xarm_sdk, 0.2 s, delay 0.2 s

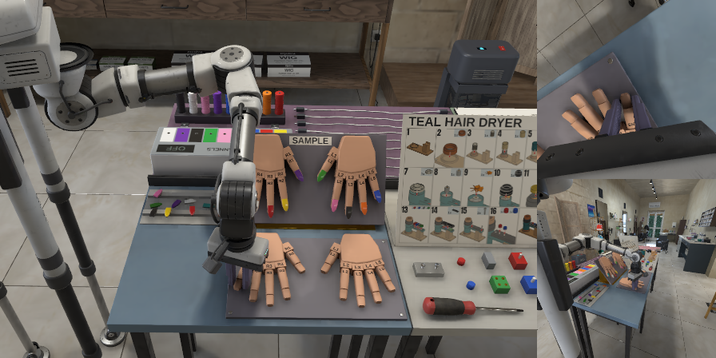R 502 -393 882, -1 0 -100, -81 59 0, 20. Base. Camera 350 -989 1665, 26 73 -64, 95 -32 2
arm.set_servo_cartesian([501.6, -392.7, 882.4, 179.8, -0.3, -126.3])
arm.set_gripper_position(155)
base.move(0.0, 0.0, 0.0)

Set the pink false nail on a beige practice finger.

arm.set_servo_cartesian([501.6, -392.7, 899.2, 179.8, -0.3, -126.3])
base.move(0.0, -0.1, 0.0)
